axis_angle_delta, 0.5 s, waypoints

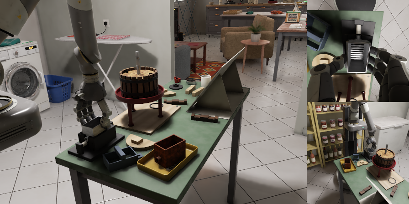R 458 55 1013, -1 3 -100, -6 100 3, 58, tips 0 -42 176, 30 39 178, 0 39 178, -30 39 178. Base. Camera -202 -735 1495, 74 55 -38, 58 -81 -4

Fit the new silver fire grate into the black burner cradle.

position: 0.0 0.0 -1.5; rotation: -0.82 -0.57 -0.09 0.6; gripper: 4.1; thumb: 0.0 0.7 -0.2; index: 0.0 -0.4 -0.1; middle: 0.0 -0.4 -0.1; ring: 0.0 -0.4 -0.1
base: 0.0 0.0 0.0
